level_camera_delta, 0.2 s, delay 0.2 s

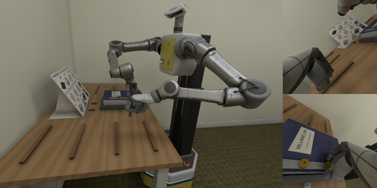R -65 336 970, 1 100 -1, 29 1 96, 33, tips 15 26 134, 26 75 135, 7 75 135, -11 43 71. L -35 317 628, -38 93 2, 92 38 -6, 0, tips 22 -47 87, 19 -52 134, 6 -47 80, -11 -43 72. Base. Camera 1180, 2 31 95, 100 -6 0

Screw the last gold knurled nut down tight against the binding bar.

R499499501500402502500t500499500m500500500r500500500 L500500500t500500500i500500500m500501501r500500500 B500500500
